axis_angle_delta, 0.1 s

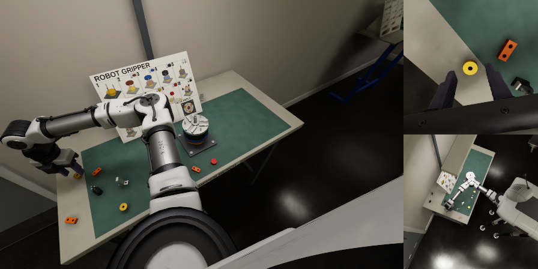R 677 325 895, 0 -1 -100, -27 -96 0, 46. Base. Head -21 51. Camera 241 -27 1467, 59 -22 -78, -36 -93 0

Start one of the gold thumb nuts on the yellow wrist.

position: 0.1 0.0 -0.9; rotation: 0.97 -0.17 -0.19 0.1
base: 0.0 0.0 0.0
